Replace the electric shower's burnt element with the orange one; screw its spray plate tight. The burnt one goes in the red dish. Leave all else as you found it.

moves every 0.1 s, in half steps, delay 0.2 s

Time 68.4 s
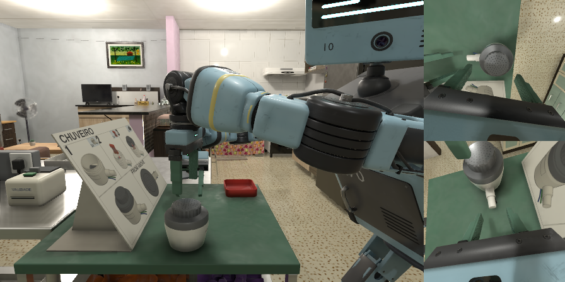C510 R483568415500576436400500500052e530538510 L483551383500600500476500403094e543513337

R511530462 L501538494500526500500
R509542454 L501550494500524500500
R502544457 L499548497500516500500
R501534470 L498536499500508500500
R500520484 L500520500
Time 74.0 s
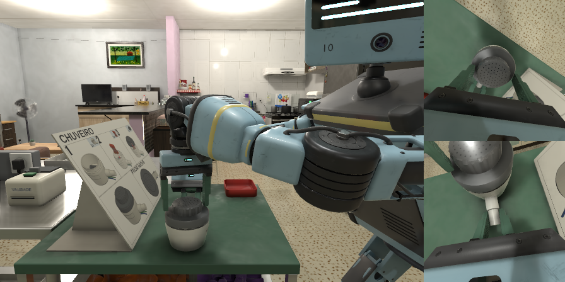C510 R485581402500576436400500499022e527544502 L484564382500600500401500484083e542525335

L501500498498616499500
L500500500498616499500e501492498
L500500500498616499500
L500500500498616499500
L500502500499614497500
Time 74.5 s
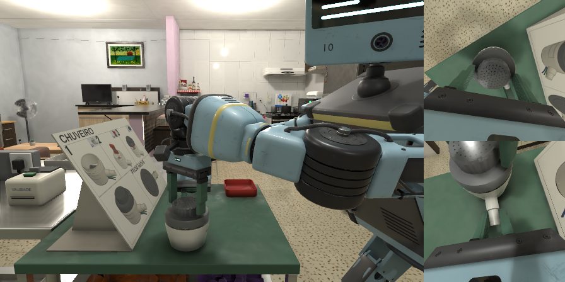C510 R485581402501577436400500499022e527544502 L484564382500600500432500573083e542523334

L500500500499614497500e500492500
L500500500498616499500
L500498500498616499500
L500500500498616499500
L500500500500616500500e499494497
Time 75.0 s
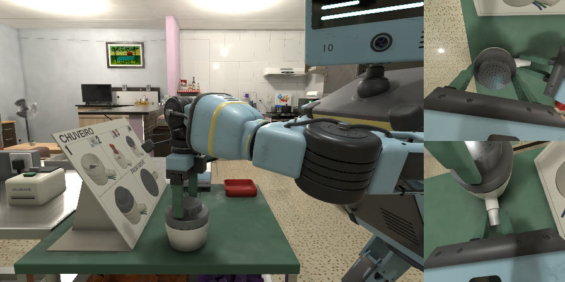C510 R485581402501577436400500499022e527544502 L484565382500600500535500594083e542522334

L500500500500612500500
L500500500498596499500
L502502501498576499500
L500500500500556500500
L500500500500536500460
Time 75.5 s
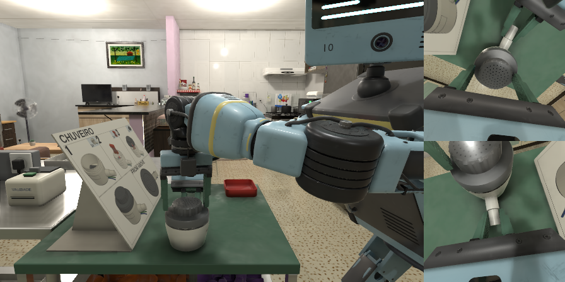C510 R485581402501577436400500499022e527544502 L484564382500600500599500516083e542521334

L500500500500518500460
L500500500500506500460
L498500499500500500460
L500500500500498500490
L500500500500500500490
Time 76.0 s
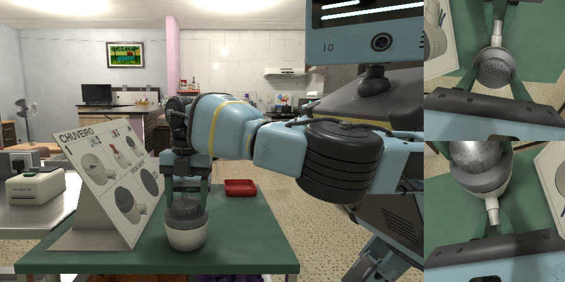C510 R485581402500577436400500500022e527544502 L484564382500600500599500485068e542522334

L500500500500500500490
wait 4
L500500500500476500500
L500500500500446500500e500492500
L500500500500418500500
L498498499502396501500
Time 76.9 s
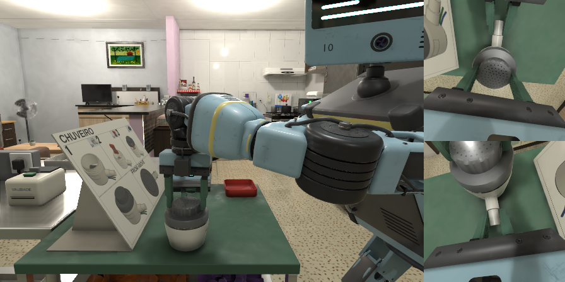C510 R485581402500577436400500500022e527544502 L484564382500600500600500493067e542522334

L498498499502386501500
L497498501501384503500
L499498502501384503500e500496500
L500498500501384503500
L498498499501384503500
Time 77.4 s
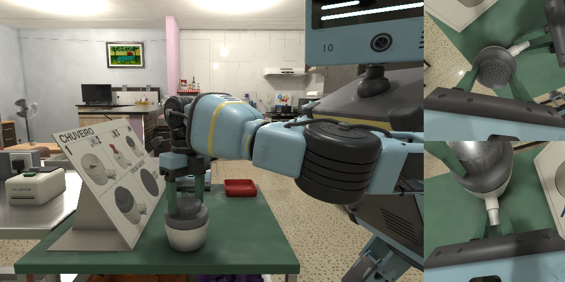C510 R485581402500576436400500500022e527544502 L484564382501600500554500584067e542522334

L498498499501384503500
L498498499501384503500e502504497
L499498502501384503500
L499498502501384503500
L499498502501384503500e502500497
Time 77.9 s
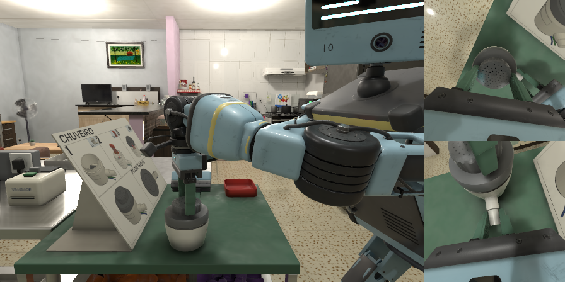C510 R485581402500577436400500500022e527544502 L484564382501600500459501591067e542523335

L497498501502384504500
L497498501501386505500
L497498501500400504500
L497498501500418504500e502502497
L498498499500440504500
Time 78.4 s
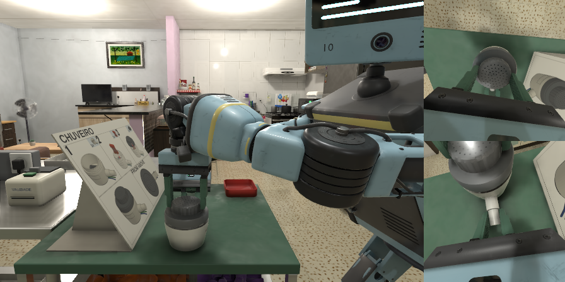C510 R485580402500577436400499500022e527544502 L484564382502600500400502504067e542524335

L498498499500462504516
L498498499500482504500
hold
hold
L500502500500504500500
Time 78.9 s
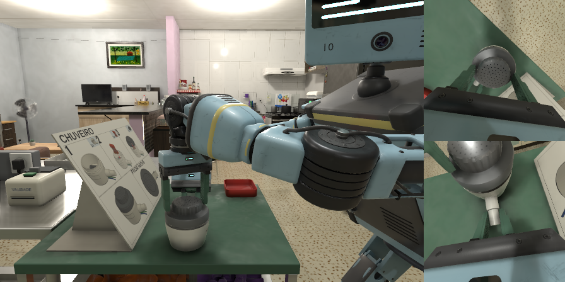C510 R485581402500577436400500499022e527544502 L484564382500600500411500455083e542524335

L500502500500526500500
L500500500500556500500
L500500500498586499500e501492498
L500500500498606499500
L500500500498614499500
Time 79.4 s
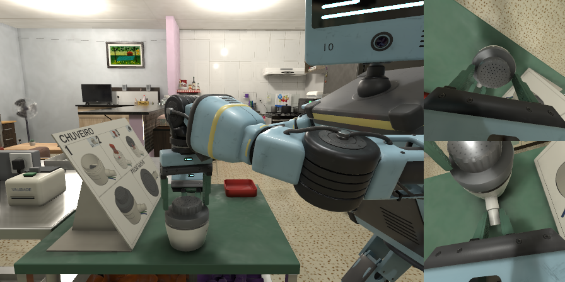C510 R485581402500577436400500499022e527544502 L484564382500600500403500476083e542525335

L500500500499616497500
L500500500498616499500e502494497
L500500500500616500500
L500500500498614499500
L500500500498614499500e501494498
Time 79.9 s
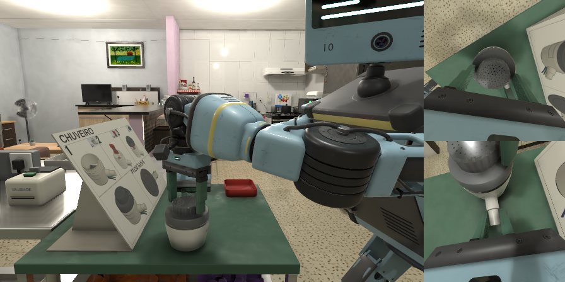C510 R485581402501577436400500499022e527544502 L484564382500600500432500573083e542523334

L500500500498616499500
L500500500498616499500
L500500500499616497500
L500500500499616497500e500492500
L500500500498616499500
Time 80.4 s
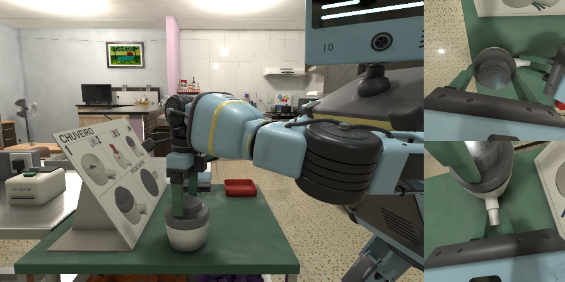C510 R485581402501577436400500499022e527544502 L484564382500600500535500594083e542522334

L500500500498612499500
L500498500500596500500
L500500500500576500500
L500500500500556500500e501494498
L502500501500536500460
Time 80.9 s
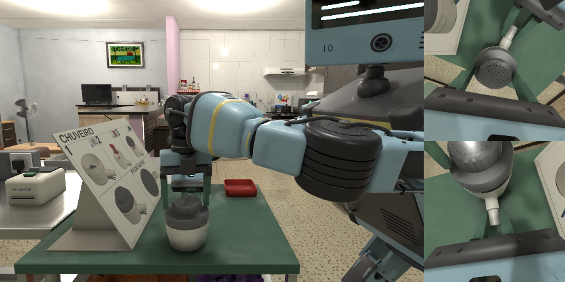C510 R485581402501577436400500499022e527544502 L484564382500600500599500516083e542521334

L500500500500518500460
L500502500498506499460
hold
hold
hold
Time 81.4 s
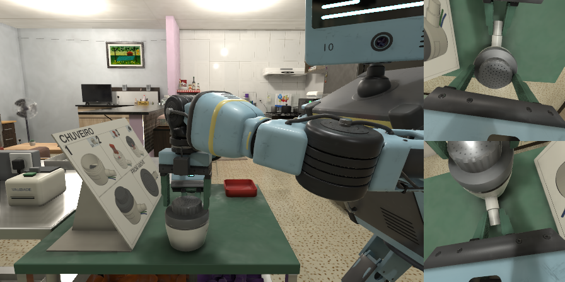C510 R485581402500577436400500499022e527544502 L484564382500600500599500485083e542521334

L500500500502500501460
L498500499502498501490
L498500499500494500490
L498500499499476502490
L500500500501450503500
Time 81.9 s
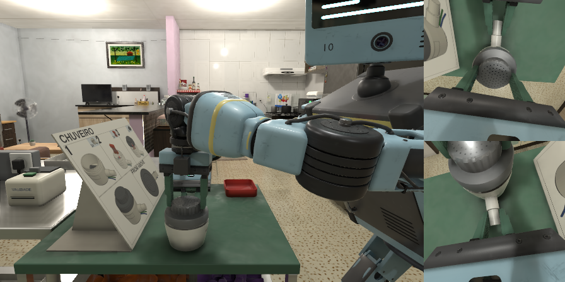C510 R485580403500577436400500500022e527544502 L484564382500600500599500486068e542521334

L500500500501418503500
L498500499501396503500e497498501
L497500501501386503500
L497500501501384503500
L498498499501384503500
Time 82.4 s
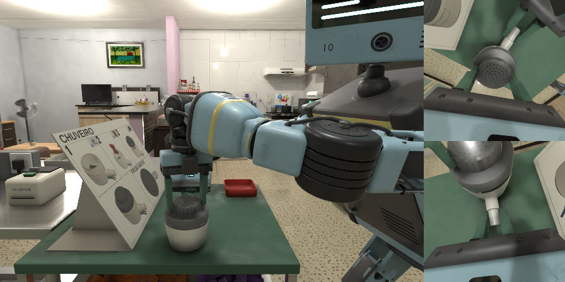C510 R485581402500576436400500499022e527544502 L484564382501600500585499553067e542521334

L498498499500384504500e503500495
L500498500500384504500
L500500500499384502500
L500500500500384500500e498498503
L498498499501384503500
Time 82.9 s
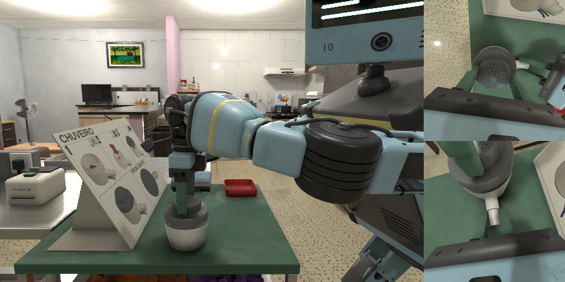C510 R485580402500576436400500500022e527544502 L484563382500600500501500600068e542522334

L498498499501384503500
L497498501501384503500
L499498502501384503500e500500500
L499498502501388503500
L499498502502400504500
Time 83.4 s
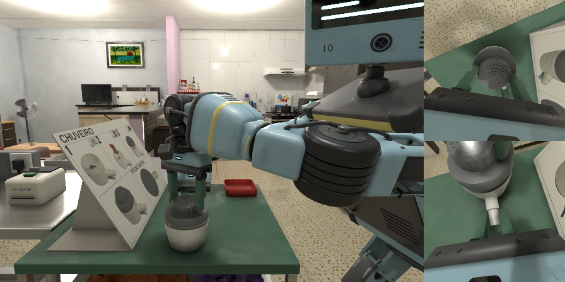C510 R485581402500577436400500500022e527544502 L484563382501600500411501546067e542523335

L497498501502418504500
L500498500501442503500
L500498500499462502500
L500496500500480500500
L500492500
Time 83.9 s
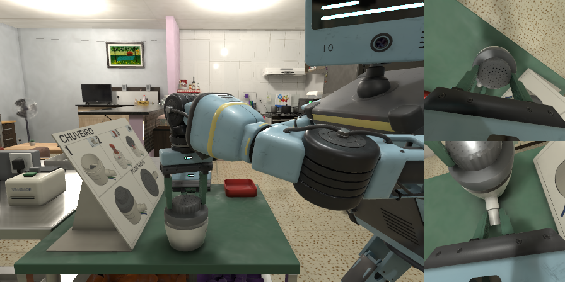C510 R485581403500577436400500500022e527544502 L484563382500600500407500463067e542524335

hold
hold
hold
R500500500500500500524 L500486500e499482502
L500468500500502500500
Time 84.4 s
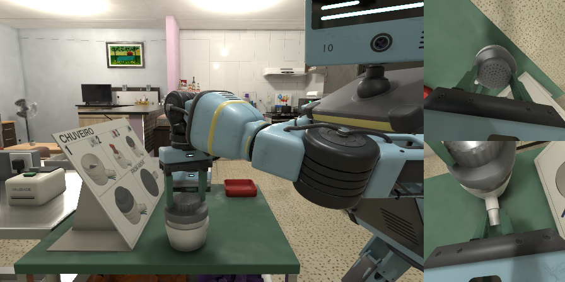C510 R485581402500576436400500499022e527544502 L484562382500600500411500455067e542524335

L505450499498510503500
L516448496497522505500
L530468492494542510500e512472456
L544496489491562515500e515486435
L549508487490570517500e516500433
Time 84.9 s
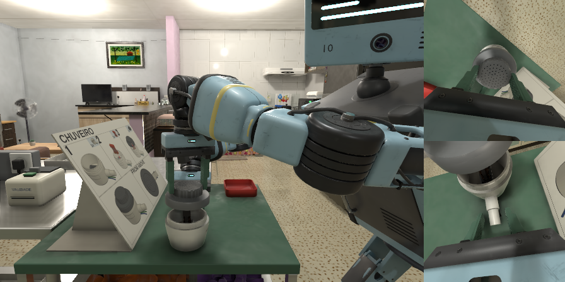C510 R485581402500576436400500499046e527544502 L485553382498600499407498463067e542518334

L548512489491572515500
L549506492491574515500
R499496502 L552508491490572517500
R498476511 L556512491490572517500
R499452518504500500500 L563522491491568515500e527512442
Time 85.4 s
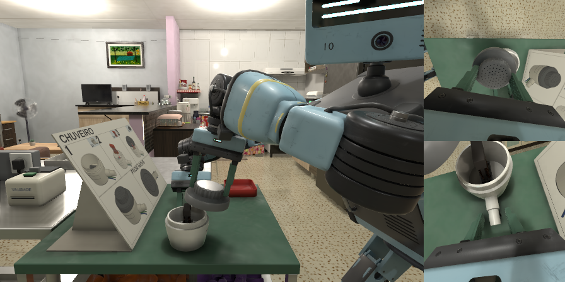C510 R485581402501576436400500499046e527543502 L498553379479598498406481528067e547518316

R499426513522500499500 L569534490494550510500
R496408500540500498500 L570542488494528506500
R492410470557500501500 L553536489497512501500
R493430445567500500500e464390341 L535528493
R497456424562500502500e485408326 L517514494
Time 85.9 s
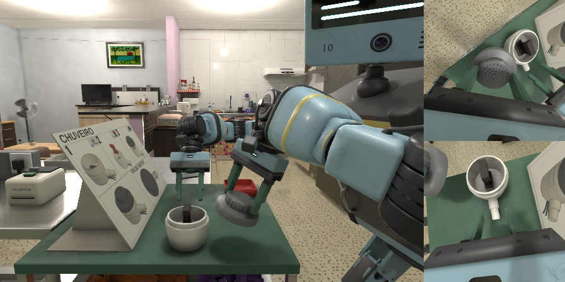C510 R484563404501588453400500499046e521527491 L518561377467594505437474573067e555524300

R501484412548500501500 L507506497
R503500425534500502500
R501504447522500502500
R499502474512500503500
R499500490
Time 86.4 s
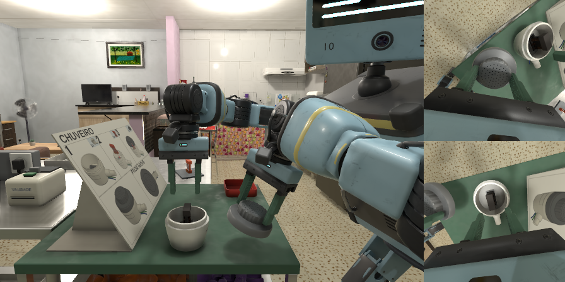C510 R484556386501600495400501499046e520513455 L521564376468595505437474573067e556525299

hold
hold
hold
R504516500
R510532503
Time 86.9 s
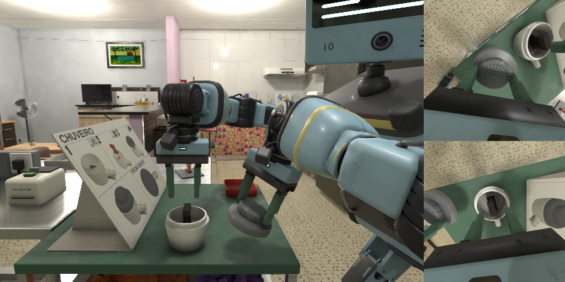C510 R484556382500600500400500499046e522512448 L521564376468595505437474573067e556525299

R507536504
R503528502
R503520499
R500514500
R500514500
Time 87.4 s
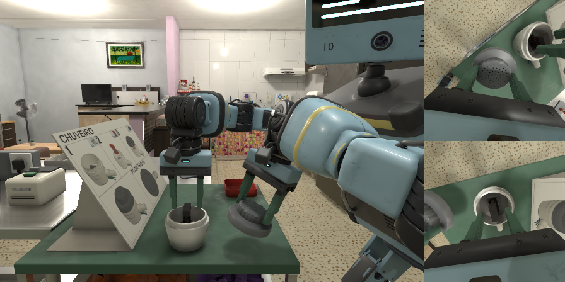C510 R485564383500600500400500499046e521517451 L521564376468595505437474573067e556525299

R500512500500500500460
R500508500500500500460
R500502500500500500462
hold
hold
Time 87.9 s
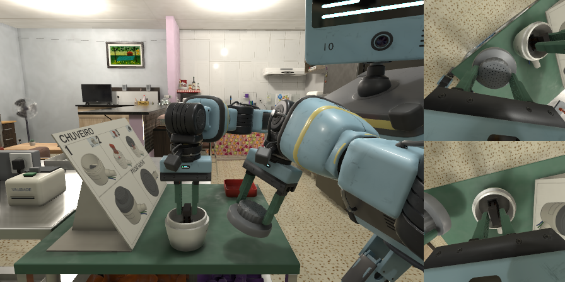C510 R485566383500600500400500499017e521518451 L521564376468595505437474573067e556525299

hold
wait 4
R500486500
R500470500
R500446500e504466493
R503434507e504460500
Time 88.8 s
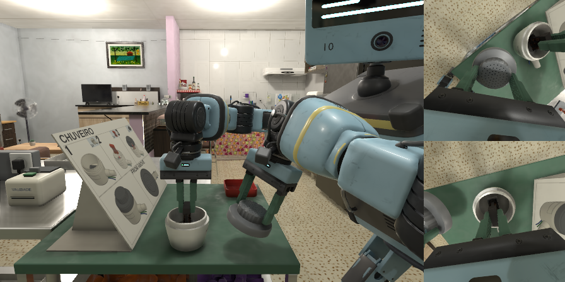C510 R485564383500600500400500499015e521518451 L521564376468595505437474573067e556525299

R520448540e494470550
R538472576
R546490602
R551498610
R555504612
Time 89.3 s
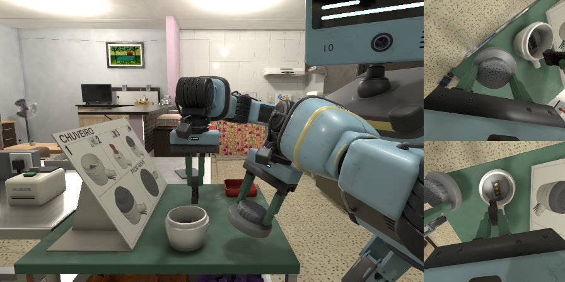C510 R492551397499600500400499499015e519510468 L521564376468595505437474573067e556525299

R556504610e517504620
R555506612
R555504612
R556506613500500496500
R555504612
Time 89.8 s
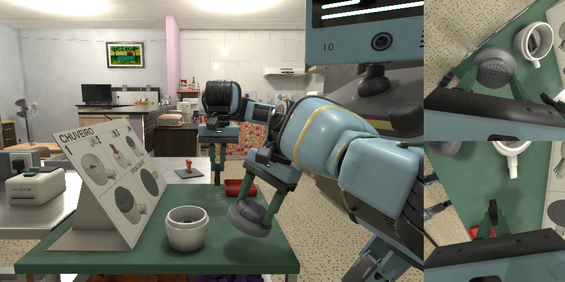C510 R505552424499600500400499499015e523512495 L521564376468595505437474573067e556525299

R555504612
R554506609e573510601
R547524593e572516587
R538544574e564522568
R521550543
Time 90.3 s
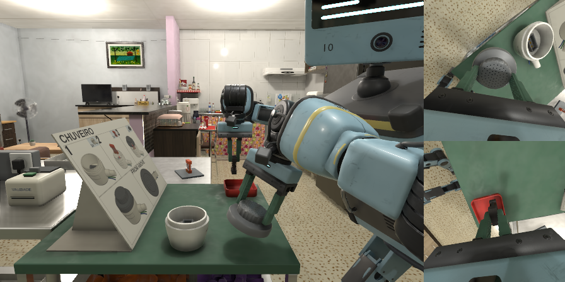C510 R520554454499600499400499499015e539516524 L521564376468595505437474573067e556525299

R507542516
R501526503
L500500500
hold
hold
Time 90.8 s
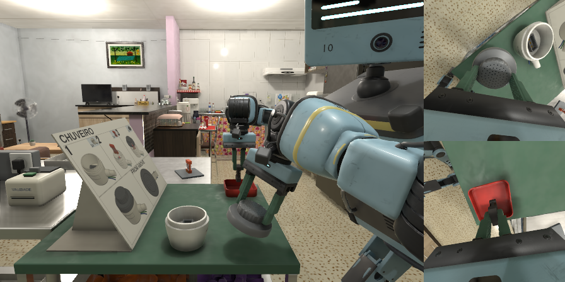C510 R524564462500600500400500499015e548521534 L521564376468595505437474573067e556525299

hold
R505522499
R510544499
R509542501
R504530500
R501520498
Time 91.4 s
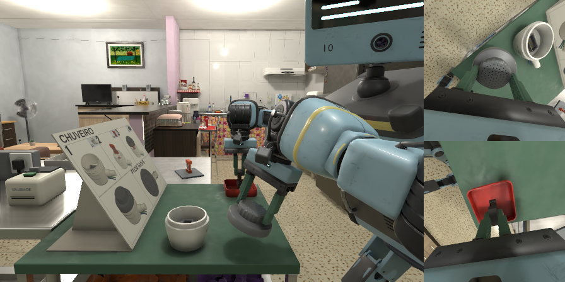C510 R525570462500600500400500499015e548523535 L521564376468595505437474573067e556525299

R500514500
R500508500
R500504500500500500531
hold
hold
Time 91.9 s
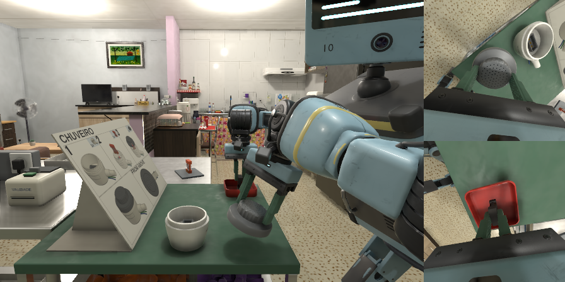C510 R525574462500600500400500499015e549525535 L521564376468595505437474573067e556525299

hold
hold
hold
R500482500
R499460502
R493436508
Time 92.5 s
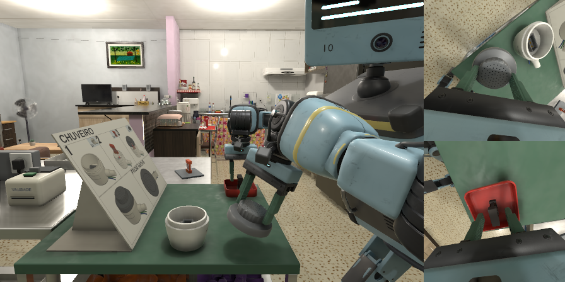C510 R525574462500600500400500499046e549525535 L521564376468595505437474573067e556525299

R480424518500496500500
R450446549500488500500e520478514
R423478580500482500500
R412496594500480500500
R409502595500480500500
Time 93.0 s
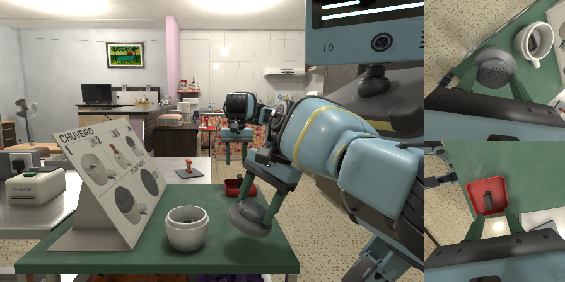C510 R517559470500600500400500493046e553520538 L521564376468594505437474573067e556525299

R409502595500480500500
R409502595502478501500
R408502597502478501500
R409502595502480501500e475492483
R416502587502480501500
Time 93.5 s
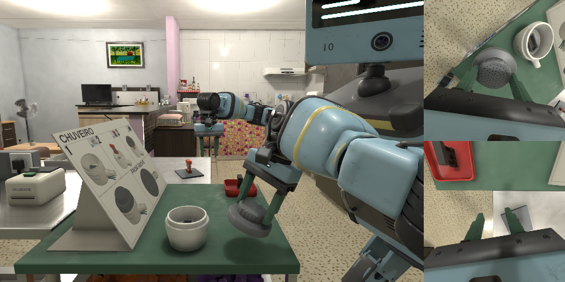C510 R492558496500600499404500473046e553521538 L521564376468595505437474573067e556525299

R425502576502482501500
R448512553502488501500
R471522529502494504500
R487516513
R495506504502500501500
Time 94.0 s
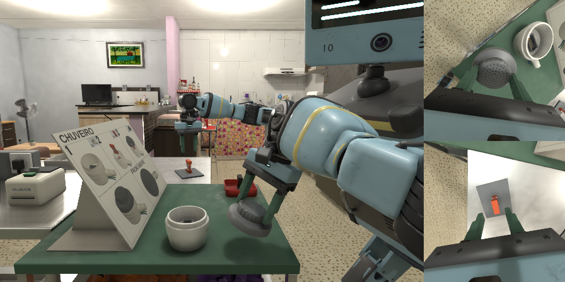C510 R474559514501600499409501459046e547520533 L521564376468595505437474573067e556525299

hold
hold
hold
R506518494
R510534487
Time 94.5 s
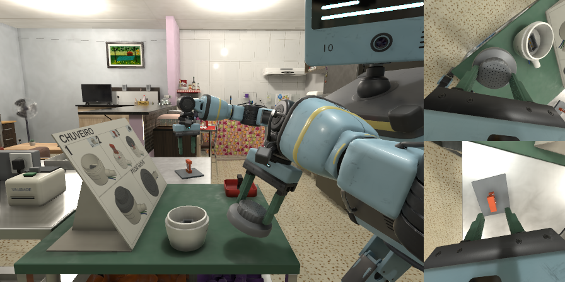C510 R472562516500600500409500459046e546521533 L521564376468595505437474573067e556525299

R509540489
R505536496
R501526498
R500518500
R500514500
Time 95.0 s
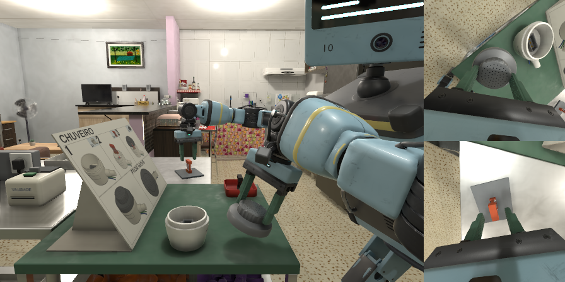C510 R474569514500600500409500459046e548524534 L521564376468595505437474573067e556525299

R500512500500500500460
R500508500500500500460
R500502500500500500460
hold
hold
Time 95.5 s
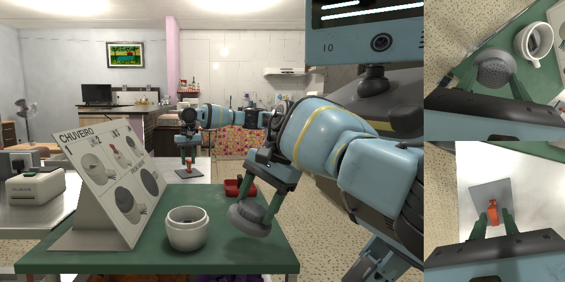C510 R474573514500600500409500459026e548525534 L521564376468595505437474573067e556525299

hold
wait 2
R500484500
R500464500
R500440500
R501424494e491470492
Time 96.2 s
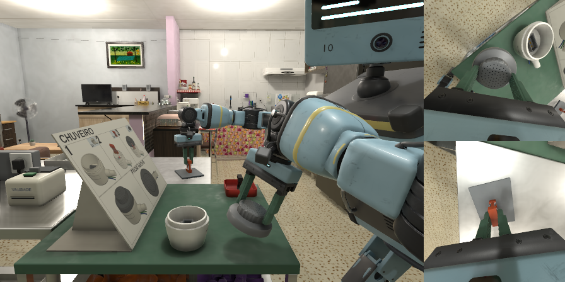C510 R474572514500600500409500459015e548525534 L521564376468595505437474573067e556525299

R503424464500504500500e483468485
R505436429500506500500e480478479
R508464400500508500500e473484475
R508490384500510500500
R509502380501512498500
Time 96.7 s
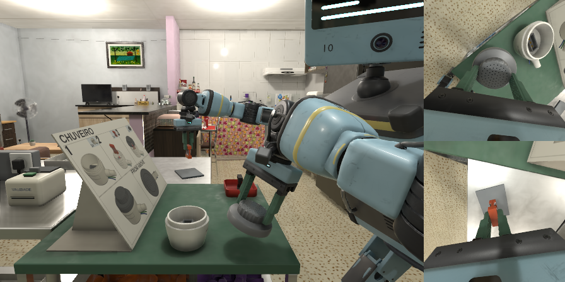C510 R474554506500600500408500461015e545519531 L521564376468595505437475573067e556525299

R510498378500512500500 L500496500501500503500
R511500379498510499500 L500500500
R510500378498510499500e459492443
R510500378500512500500e459490436
R509500380499512502500e461494433
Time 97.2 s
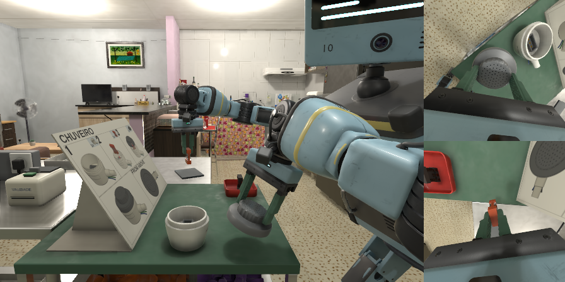C510 R477552473500600500404500471015e535518520 L521564376467594506437474573067e556525299

R509500380499510502500e464492427
R511500379500510500500
R511500379500512500500
R509500380499512502500
R509500380499510502500e481490407
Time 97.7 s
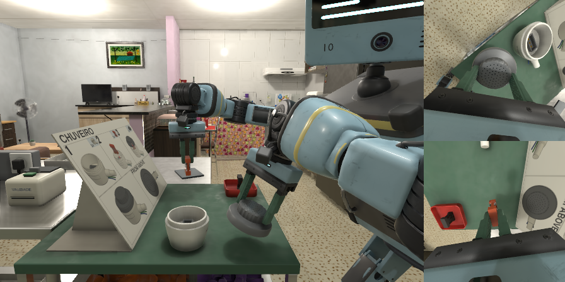C510 R480552439500600501402500481015e524515500 L521564376467594505437474573067e556525299

R511500379500510500500e485488396
R511498379499512502500e492488393
R510498381499512502500
R509500391499510502500
R508502405499508502500
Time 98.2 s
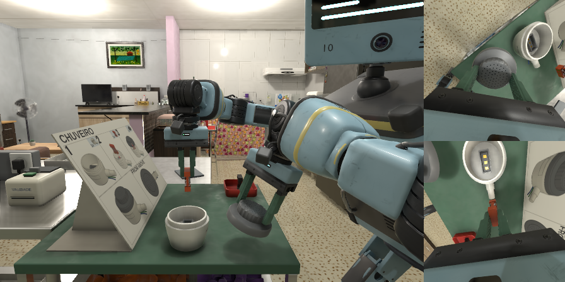C510 R483552406500600500400500492015e519513472 L521564376467594505437474573067e556525299

R505506433
R502510462499504502500
R500508484
hold
hold
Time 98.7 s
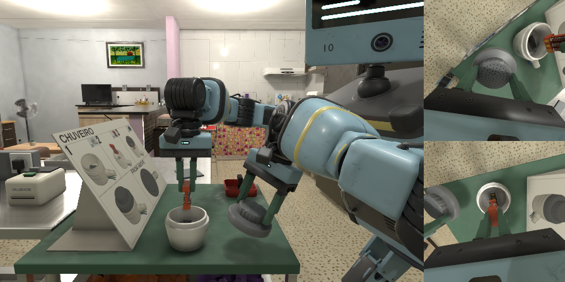C510 R485553383500600500400500499015e522513450 L521564376467594506437474573067e556525299

hold
hold
R500520500
R499538502
R499544502
R500538500e497514505
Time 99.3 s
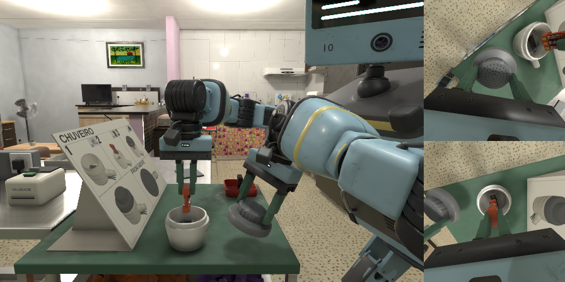C510 R485555383500600500400500500015e521514450 L521564376467594506437474573067e556525299

R502526501
R502516501
R500514500
R500514500
R500514500
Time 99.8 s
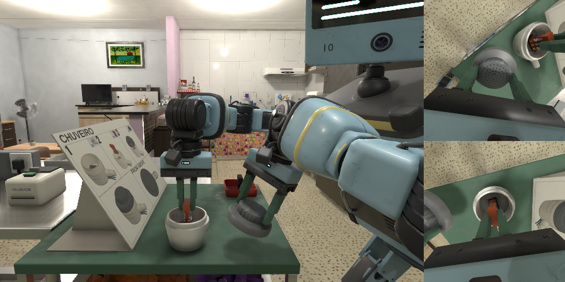C510 R485565383500600500400500500015e521519451 L521564376467594506437474573067e556525299

R500510500
R500506500
hold
hold
R500500500
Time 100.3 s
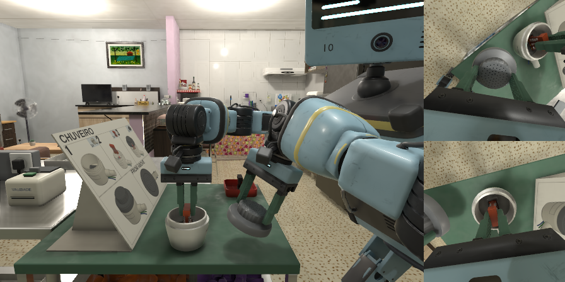C510 R485567383500600500400500500015e520520451 L521564376467594506437474573067e556525299

hold
hold
hold
R500500500500500500531
hold
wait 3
